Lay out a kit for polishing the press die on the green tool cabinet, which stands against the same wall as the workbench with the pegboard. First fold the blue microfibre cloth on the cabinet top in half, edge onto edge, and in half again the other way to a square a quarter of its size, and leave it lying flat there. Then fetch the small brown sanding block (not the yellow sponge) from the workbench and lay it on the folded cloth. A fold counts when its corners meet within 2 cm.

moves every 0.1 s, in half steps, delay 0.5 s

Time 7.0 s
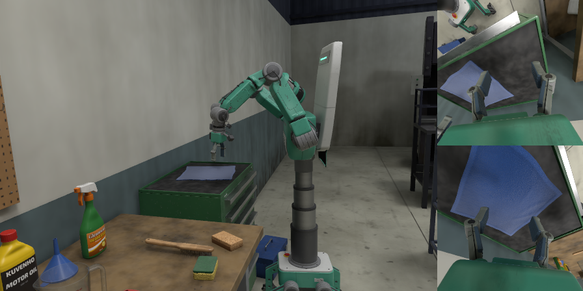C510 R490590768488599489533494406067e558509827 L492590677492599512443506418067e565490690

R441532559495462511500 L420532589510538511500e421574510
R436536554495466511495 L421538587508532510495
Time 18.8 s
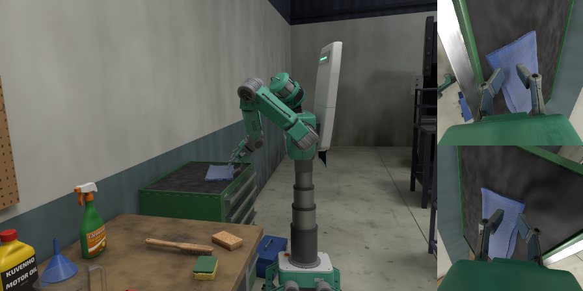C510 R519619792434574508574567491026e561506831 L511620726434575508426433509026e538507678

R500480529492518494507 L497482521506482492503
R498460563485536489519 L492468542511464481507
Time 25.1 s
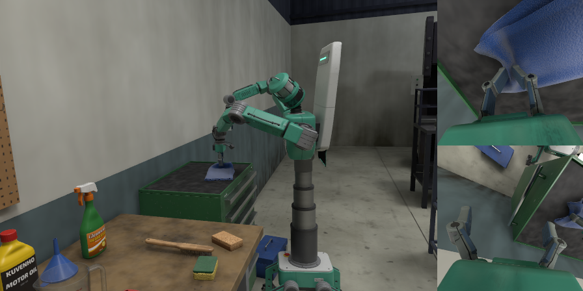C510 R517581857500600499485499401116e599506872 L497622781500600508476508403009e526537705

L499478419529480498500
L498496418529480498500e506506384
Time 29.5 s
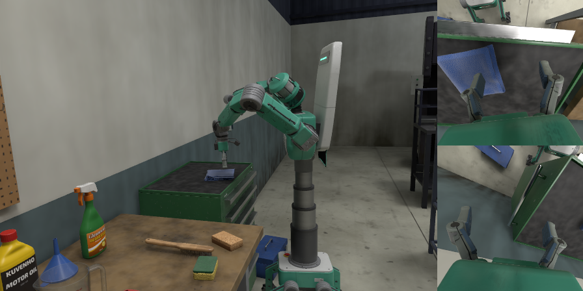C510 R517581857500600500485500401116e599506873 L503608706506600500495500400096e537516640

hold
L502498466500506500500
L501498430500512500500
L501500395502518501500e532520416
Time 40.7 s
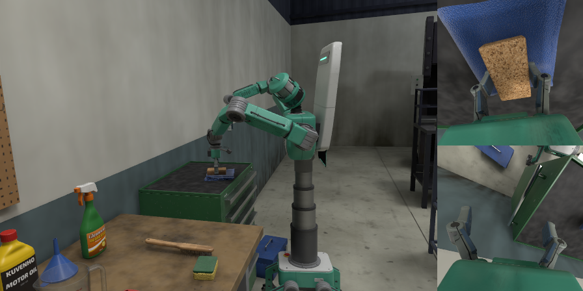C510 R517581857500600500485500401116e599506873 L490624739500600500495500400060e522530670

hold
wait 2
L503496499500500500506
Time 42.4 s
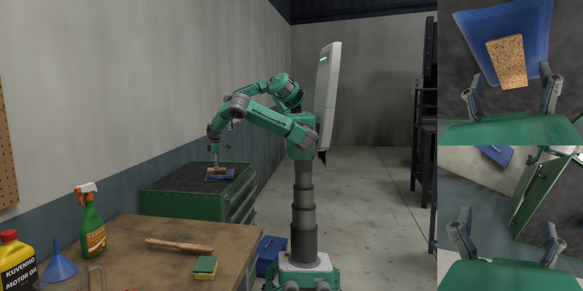C510 R517581857500600500485500401116e599506873 L490614739500600501495501400095e525525667

L525462430498500499503e529488441
L522472437e524494447
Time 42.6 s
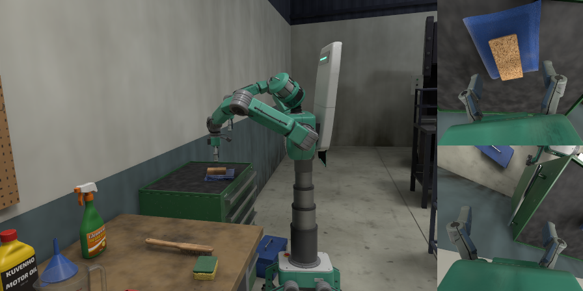C510 R517581857500600499485500401116e599506873 L491604736500600500495500400102e527521663

L519478449
L512488468
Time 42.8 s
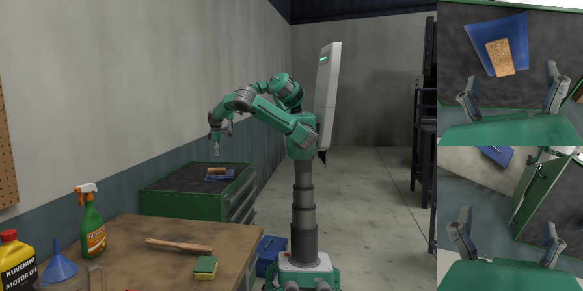C510 R517581857500600499485499401116e599506873 L493596730500600501495501400109e531517656

hold
hold
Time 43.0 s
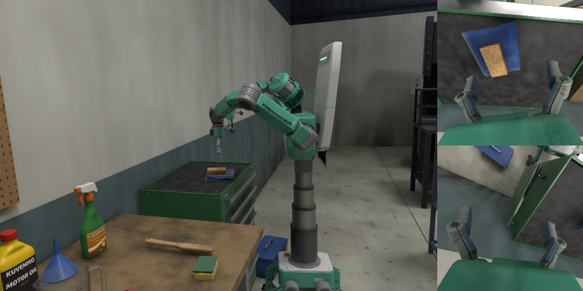C510 R517581856500600500485500401116e599506873 L496591722499600501495501400113e535515648

hold
hold
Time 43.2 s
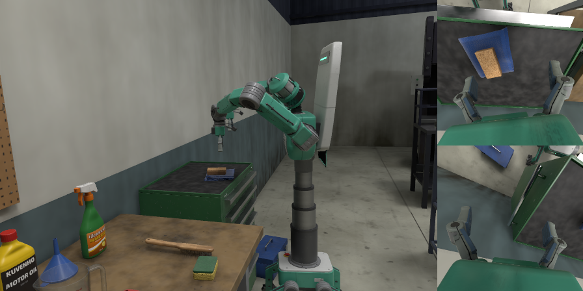C510 R517580856500600500485500401116e599506873 L498588716500600501495501400116e538514642

hold
hold
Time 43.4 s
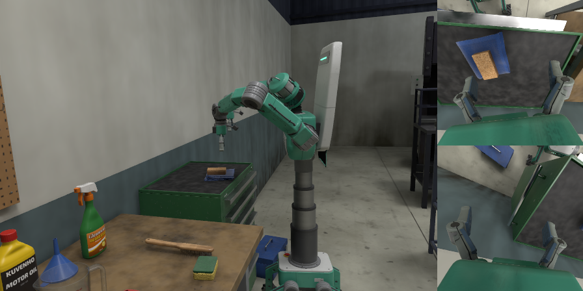C510 R517580856500600500485500401116e599506873 L500586712500600500495500400116e540513639

hold
hold
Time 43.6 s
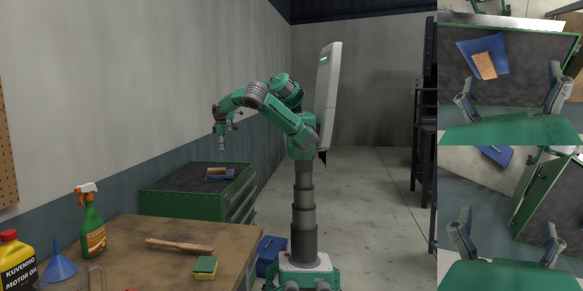C510 R517580856500600500485500401116e599506873 L500587712500600500495500400116e540513639

hold
hold
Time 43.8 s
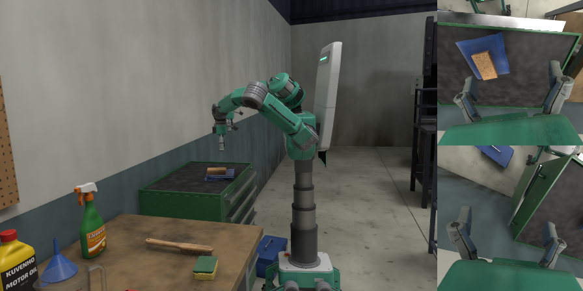C510 R517581857500600500485500401116e599506873 L499587712500600500495500400116e540513639

hold
hold
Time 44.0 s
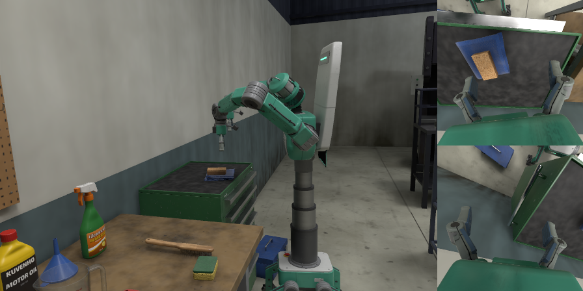C510 R517581856500600500485500401116e599506873 L500587712500600500495500400116e540513639

hold
hold
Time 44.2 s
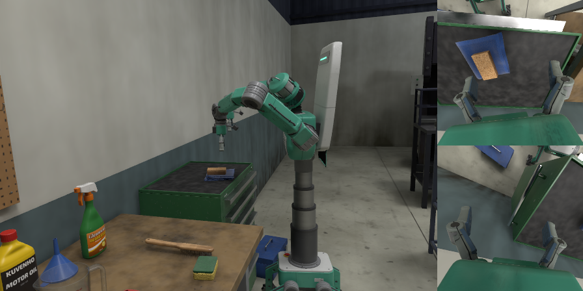C510 R517581857500600500485500401116e599506873 L499587712500600500495500400116e540513639

hold
hold
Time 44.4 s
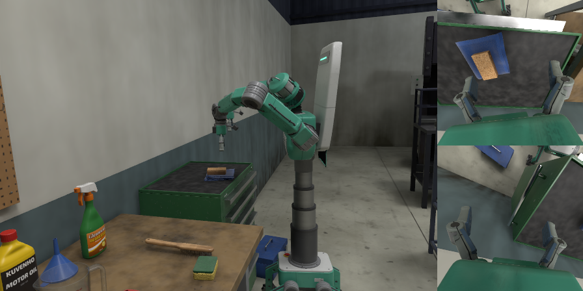C510 R517581857500600500485500401116e599506873 L499587712500600500495500400116e540513639

done
